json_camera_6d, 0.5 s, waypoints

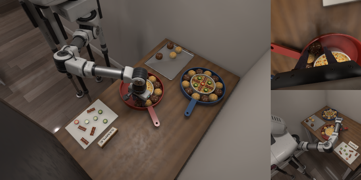R 21 63 878, 1 55 84, -80 -50 33, 52. Camera 830, 0 -54 -84
{"arm": {"position": [0.021, 0.063, 0.878], "rotation": [-0.597, 0.675, -0.433, -0.802, -0.497, 0.331], "gripper": 0.052}}

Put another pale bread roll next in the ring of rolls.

{"arm": {"position": [0.071, -0.019, 0.898], "rotation": [-0.543, 0.707, -0.453, -0.840, -0.450, 0.303], "gripper": 0.062}}
